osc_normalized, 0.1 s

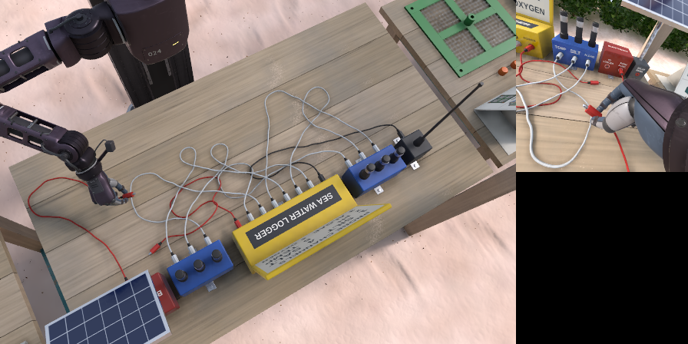R 398 -282 80, 13 37 -92, 94 -33 0, 4, tips 13 27 105, 13 48 105, 6 37 53, -9 36 47, -18 35 42. Base. Camera 810 -176 1231, -24 20 -95, 50 86 6

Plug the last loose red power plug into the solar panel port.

[0.013, -0.017, 0.002, 0.002, 0.011, -0.035, 1.00, 0.000, 0.000, 0.000, 0.000, 0.000, 0.000, 0.000, 0.000, 0.000, 0.000, 0.000, 0.000, 0.000, 0.000, 0.000, 0.000, 0.000, 0.000]
